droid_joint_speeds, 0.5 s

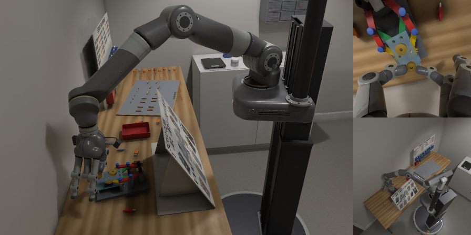R joints -28 58 12 68 -28 63 -62, 629 401 938, 0 3 -100, 7 100 3, 17, tips 0 -23 159, 30 106 170, 0 18 161, -30 108 170. Torso joints 849. Base. Camera 222 1142 1611, 14 -86 -50, -99 -14 -4

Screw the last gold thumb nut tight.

[0.00, 0.00, 0.00, 0.00, 0.00, 0.00, 0.00, 0.86, 0.000, -0.027, 0.013, 0.000, 0.001, -0.001, 0.000, 0.038, 0.019, 0.000, 0.000, 0.000, 0.000, 0.000, 0.000, 0.000]
